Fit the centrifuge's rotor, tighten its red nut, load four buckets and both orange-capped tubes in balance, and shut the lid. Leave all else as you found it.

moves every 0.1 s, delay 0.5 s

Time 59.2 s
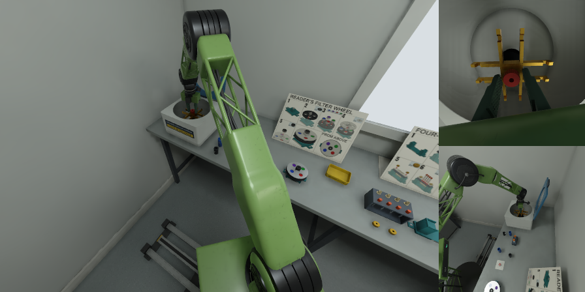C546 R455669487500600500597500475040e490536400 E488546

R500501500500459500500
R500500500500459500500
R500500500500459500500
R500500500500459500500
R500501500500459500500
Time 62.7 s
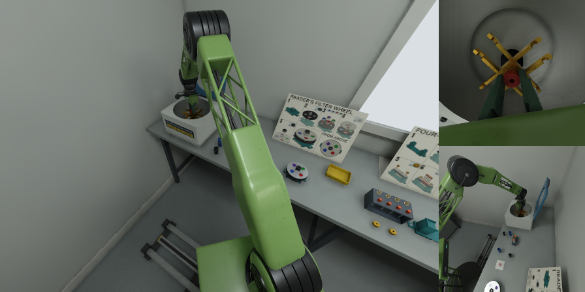C546 R455669487500600500453500588028e490537401 E488546

R501500499500541500500
R501500499500541500500
R501500499500541500500
R501500499500541500500
R501500499500541500500
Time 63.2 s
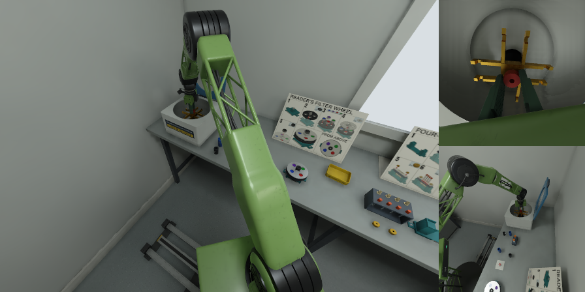C546 R455669487500600500528500596028e490537401 E488546

R501500499500541500500
R501500499500541500500
R501500499500542500500
R501500499499542500500
R501500499499541500500
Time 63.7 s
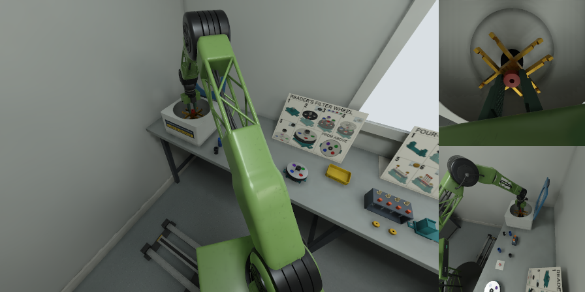C546 R455669487500600500587500550028e490537400 E488546

R501500499500541500500
R501500499500541500500
R500500499499541500500
R500500499499541500500
R500500499500541500500
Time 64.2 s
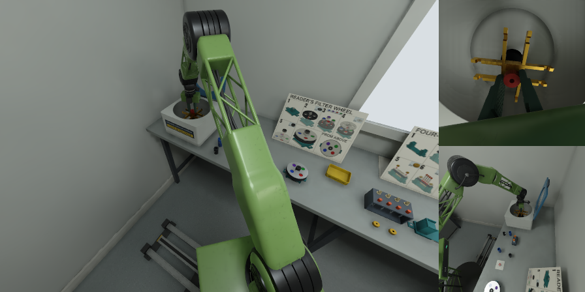C546 R455669487500600500597500475028e490537401 E488546

R501500499500541500500
R500500499499541500500
R500500499500541500500
R500500500500541500500
R500500500499541500500
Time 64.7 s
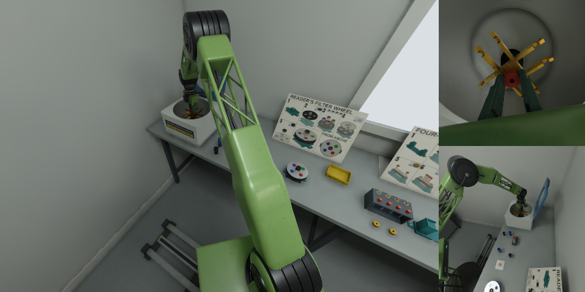C546 R455669487500600500552500415028e490537401 E488546

R500500500500541500500
R500500500500541500500
R500500500500541500500
R500500500500531500500
R500500500500514500500
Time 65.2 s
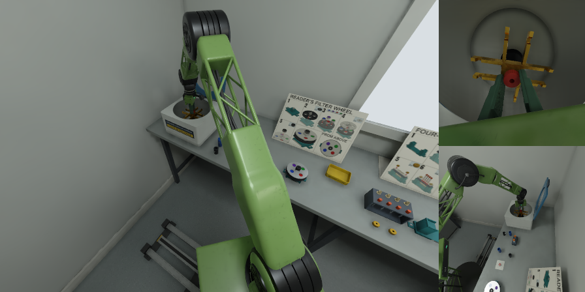C546 R455669487500600500478500402028e490537401 E488546

hold
hold
R500500500500500500512
hold
hold
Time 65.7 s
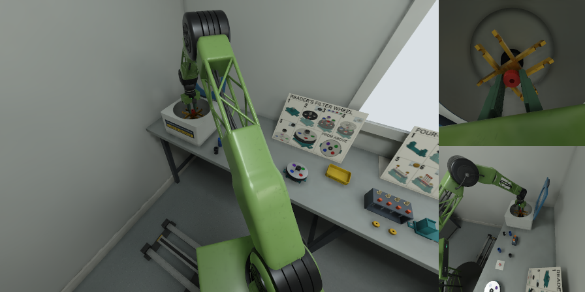C546 R455669487500600500420500440028e490537401 E488546

hold
R500500500500496500500
R500500500500481500500
R500500500500467500500
R500500500500460500500
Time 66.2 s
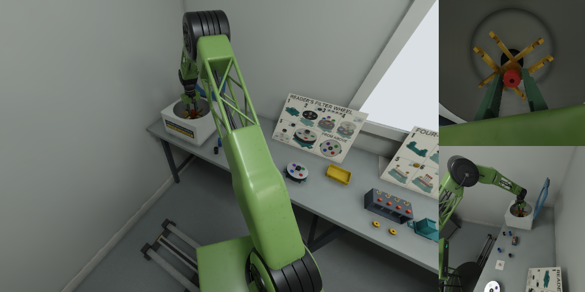C546 R455669487500600500418500442040e490537401 E488546

R500500500500459500500
R500500500500459500500
R500500500500459500500
R500500500500459500500
R500500500500459500500
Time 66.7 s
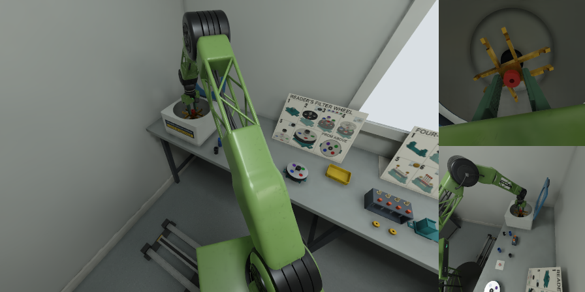C546 R455669487500600500442500419040e490537401 E488546

R500500500500459500500
R500500500500459500500
R500500500500459500500
R500500500500459500500
R500500500500459500500
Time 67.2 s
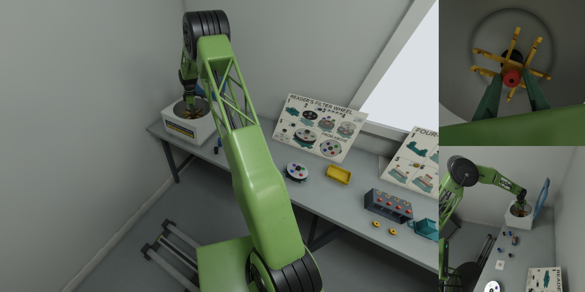C546 R455669487500600500515500401040e490537400 E488546

R500500500500459500500
R500500500500459500500
R500500500500459500500
R500500500500459500500
R500500500500460500500
